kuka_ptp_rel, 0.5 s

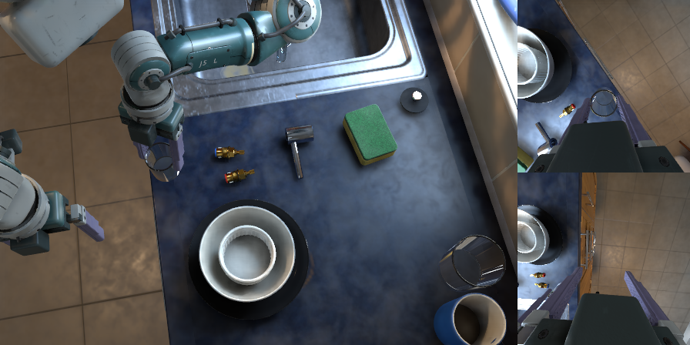R joints 81 9 -80 69 -102 95 -121, 394 -34 184, 0 0 -100, 0 -100 0, 80. L joints 34 34 -58 128 44 -103 41, 264 99 104, 15 -8 -99, -50 -87 0, 48. Torso joints 713. Camera 602 200 903, -34 6 -94, 18 98 0

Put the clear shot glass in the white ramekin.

R: PTP_REL {A1 -0.01, A2 0.06, A3 0.00, A4 0.10, A5 0.01, A6 0.02, A7 0.04}
L: PTP_REL {A1 9.51, A2 3.55, A3 8.53, A4 -13.01, A5 11.46, A6 1.07, A7 -13.84}
L: GRIP(38.9)
